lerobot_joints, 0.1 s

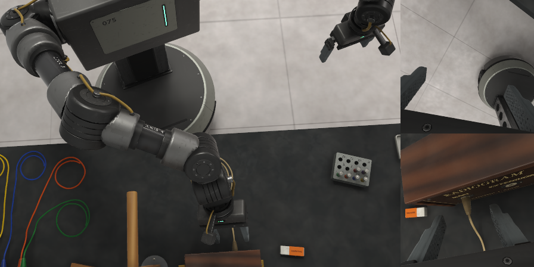R joints 116 -11 -127 64 -52 10 -167, 713 28 85, 54 6 -84, -30 -92 -26, 63. L joints -9 131 13 116 -70 36 132, 383 484 160, 0 0 -100, 0 -100 0, 110. Torso joints 546. Base. Camera 728 -56 1135, -27 10 -96, 37 93 0
{"right_j1.pos": 116.4, "right_j2.pos": -11.0, "right_j3.pos": -126.9, "right_j4.pos": 63.6, "right_j5.pos": -51.5, "right_j6.pos": 9.6, "right_j7.pos": -166.5, "right_grip.pos": 57, "left_j1.pos": -9.3, "left_j2.pos": 131.4, "left_j3.pos": 13.0, "left_j4.pos": 116.4, "left_j5.pos": -69.6, "left_j6.pos": 36.0, "left_j7.pos": 131.5, "left_grip.pos": 100, "t1.pos": 546.3, "forward.pos": 0.0, "left.pos": 0.0, "turn_left.pos": 0.0}

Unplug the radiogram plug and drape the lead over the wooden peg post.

{"right_j1.pos": 112.6, "right_j2.pos": -12.6, "right_j3.pos": -129.2, "right_j4.pos": 58.4, "right_j5.pos": -49.6, "right_j6.pos": 9.9, "right_j7.pos": -168.4, "right_grip.pos": 33, "left_j1.pos": -9.2, "left_j2.pos": 131.4, "left_j3.pos": 13.0, "left_j4.pos": 116.5, "left_j5.pos": -69.6, "left_j6.pos": 36.0, "left_j7.pos": 131.5, "left_grip.pos": 100, "t1.pos": 546.5, "forward.pos": 0.0, "left.pos": 0.0, "turn_left.pos": 0.0}
